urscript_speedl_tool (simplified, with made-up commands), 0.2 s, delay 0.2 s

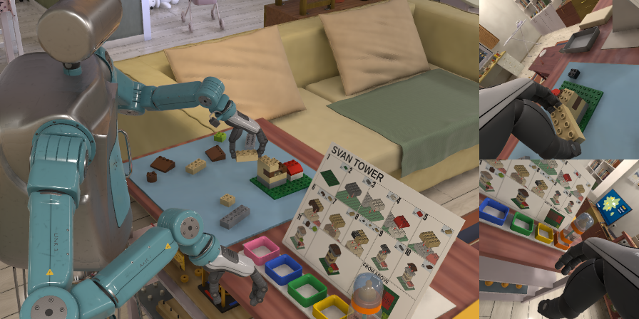R -3 905 998, 0 100 0, 100 0 8, 57, tips 15 10 124, 21 83 125, 4 83 125. L 27 931 1643, 0 100 0, -98 0 -18, 58, tips 15 -9 124, 21 -82 125, 4 -82 125. Base. Camera 1852, 0 50 87, 100 -1 0

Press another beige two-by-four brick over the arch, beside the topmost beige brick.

right: speedl(in_tool([0.000, 0.000, 0.000, 0.00, 0.00, 0.00]), a=5)
right: rq_move(103)
right: set_thumb([0.000, 0.000, 0.000])
right: set_index([0.000, 0.000, 0.000])
right: set_middle([0.000, 0.000, 0.000])
left: speedl(in_tool([-0.016, -0.059, -0.002, -0.01, 0.00, 0.71]), a=5)
left: rq_move(142)
left: set_thumb([0.000, 0.000, 0.000])
left: set_index([0.000, 0.000, 0.000])
left: set_middle([0.000, 0.000, 0.000])
set_base([0.000, 0.000, 0.00])
